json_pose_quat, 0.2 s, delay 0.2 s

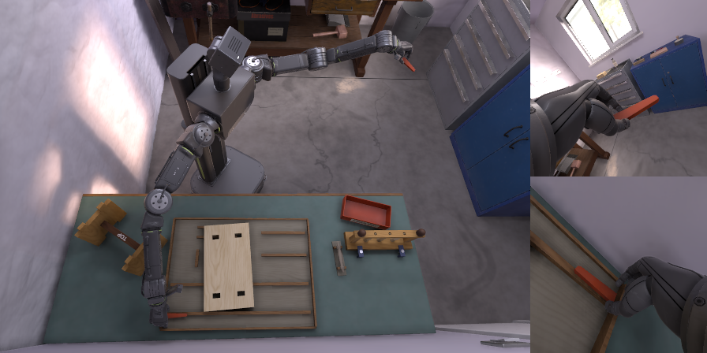R 308 -835 45, -4 -2 -100, 53 -85 0, 19, tips 13 17 104, 13 61 105, 5 37 63, -8 34 55, -18 32 50. L 661 617 351, 38 19 -90, -46 -81 -37, 6, tips 14 -26 104, 13 -53 106, 5 -37 55, -8 -36 49, -18 -34 45. Base. Camera 583 -660 1306, -18 39 -90, 87 49 5
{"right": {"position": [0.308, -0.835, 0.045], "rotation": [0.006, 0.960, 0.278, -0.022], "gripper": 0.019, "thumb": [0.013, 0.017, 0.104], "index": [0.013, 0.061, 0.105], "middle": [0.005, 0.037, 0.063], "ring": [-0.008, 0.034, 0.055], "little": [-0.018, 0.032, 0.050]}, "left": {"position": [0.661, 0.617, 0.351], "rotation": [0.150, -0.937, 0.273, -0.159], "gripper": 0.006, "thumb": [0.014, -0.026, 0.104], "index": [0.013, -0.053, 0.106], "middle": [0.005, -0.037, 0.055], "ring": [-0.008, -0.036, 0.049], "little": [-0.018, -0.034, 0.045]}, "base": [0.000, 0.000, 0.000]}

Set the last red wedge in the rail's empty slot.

{"right": {"position": [0.307, -0.836, 0.032], "ring": [-0.008, 0.034, 0.056]}, "left": {"position": [0.661, 0.618, 0.352], "gripper": 0.000, "thumb": [0.014, -0.033, 0.103], "index": [0.014, -0.047, 0.104], "little": [-0.017, -0.034, 0.045]}}
